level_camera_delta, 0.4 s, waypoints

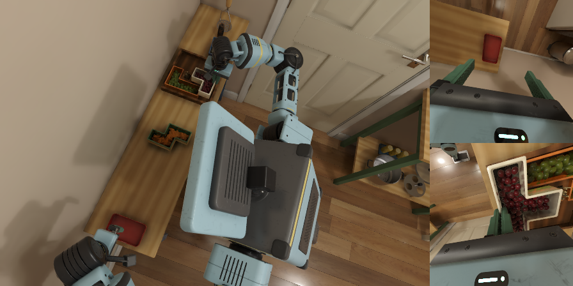R 117 965 627, -1 100 -1, -94 0 35, 4. L -206 789 -64, 0 100 0, -34 0 -94, 110. Base. Camera 1063, 11 94 32, 99 -12 0

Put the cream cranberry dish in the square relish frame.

R501501504501499500496 L500500500 B500500500
